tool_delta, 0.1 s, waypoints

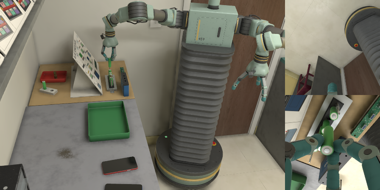R -174 763 1589, 0 100 0, 98 0 18, 10, tips 0 -22 148, 6 5 146, -7 5 146. L 540 670 1108, 0 100 0, -98 0 17, 142, tips 0 82 147, 71 -41 147, -71 -41 147. Base. Camera 929, 2 54 84, 100 -3 0

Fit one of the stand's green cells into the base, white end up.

R501500550500501500490t500513495i495494496m505494496 L500500499500500500500 B500500500
